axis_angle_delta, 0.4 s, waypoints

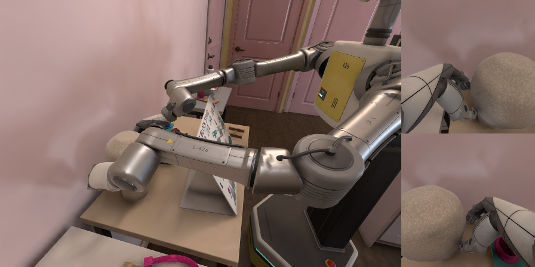R 815 216 137, 12 56 -82, 98 -21 0, 55, tips 13 16 134, 25 86 136, 6 86 136, -11 87 131. L 826 378 137, 5 -57 -82, -100 -9 0, 55, tips 13 -15 134, 25 -86 136, 6 -87 136, -11 -87 131. Base. Camera 556 786 558, 7 -86 -50, -99 -11 5

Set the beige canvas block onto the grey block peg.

right position: 0.2 1.3 -0.2; rotation: -0.03 -1.00 0.03 0.4; gripper: 5.5; thumb: 0.0 0.0 0.0; index: 0.0 0.0 0.0; ring: 0.0 0.0 0.0
left position: -0.2 -1.3 -0.2; thumb: 0.0 -0.1 0.0; index: 0.0 0.0 0.0; ring: 0.0 0.0 0.0
base: 0.0 0.0 0.0
